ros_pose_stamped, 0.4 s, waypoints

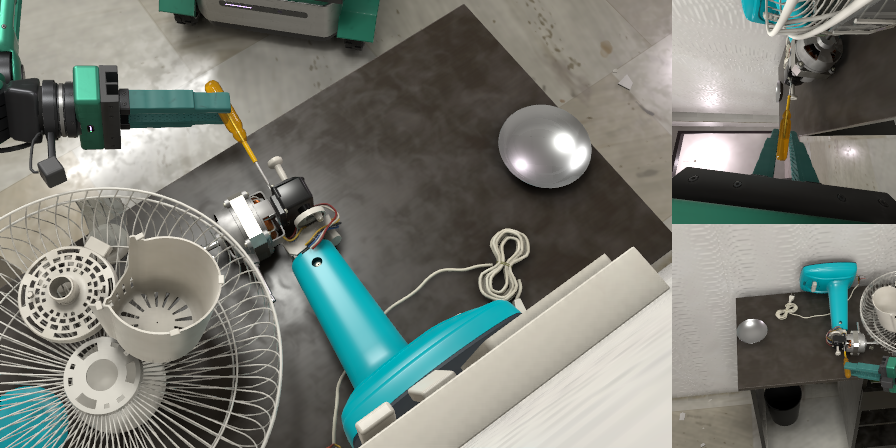R 981 147 79, -31 92 -24, 2 -25 -97, 19. Camera 1404 372 901, -34 -6 -94, -17 98 0
pose: {position: {x: 0.9809, y: 0.1471, z: 0.0795}, orientation: {x: -0.782, y: -0.104, z: 0.118, w: 0.604}}
gripper: {position: 0.0193}

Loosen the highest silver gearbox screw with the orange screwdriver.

pose: {position: {x: 0.9825, y: 0.1507, z: 0.0844}, orientation: {x: -0.884, y: -0.203, z: 0.027, w: 0.421}}
gripper: {position: 0.0000}
